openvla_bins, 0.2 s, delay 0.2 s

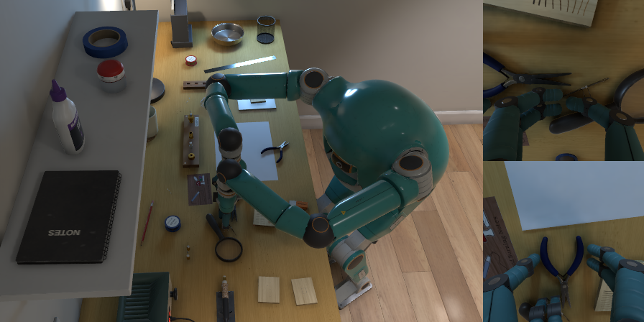R -25 95 1655, 4 68 73, 100 -4 -2, 71, tips 0 -45 145, 12 44 147, -12 44 146. L -54 189 1587, -8 68 73, 4 73 -68, 4, tips 0 12 130, 12 -9 130, -12 -9 130. Base. Camera 1294, 1 -68 -73

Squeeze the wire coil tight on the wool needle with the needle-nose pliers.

128 128 128 128 128 128 145 128 128 128 128 128 128 128 128 128 128 128 128 129 132 125 59 128 128 128 128 128 128 128 128 128 128 128 128
